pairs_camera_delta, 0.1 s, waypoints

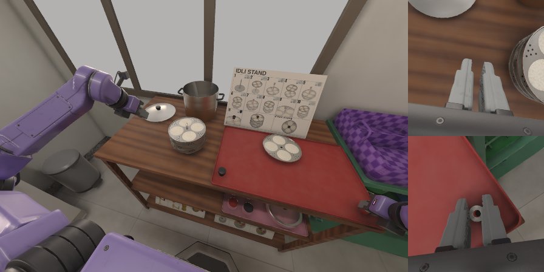R 533 232 438, 35 30 89, 76 46 -46, 18. L -251 -89 560, 17 22 96, 95 22 -22, 14. Base. Head 17 45. Camera 1286, 0 -71 -71

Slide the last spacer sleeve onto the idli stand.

R: position x=-8 y=-20 z=-14 rotation rx=+0.0 ry=-0.4 rz=-0.8 grip=-18 | L: position x=+0 y=+0 z=+0 rotation rx=+0.4 ry=-0.2 rz=-0.3 | base forward=+0 left=+0 turn_left=+0.0 | head pan=-0.4 tilt=-0.2
